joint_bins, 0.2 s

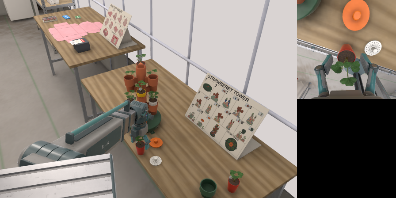R joints 33 70 48 48 0 -70 13, 489 -284 768, 0 0 -100, -72 -70 0, 74. Torso joints 694. Base. Camera -430 -174 1729, 79 -14 -59, -18 -98 -2

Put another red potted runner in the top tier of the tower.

128 128 128 128 128 128 128 123 128 128 128 128
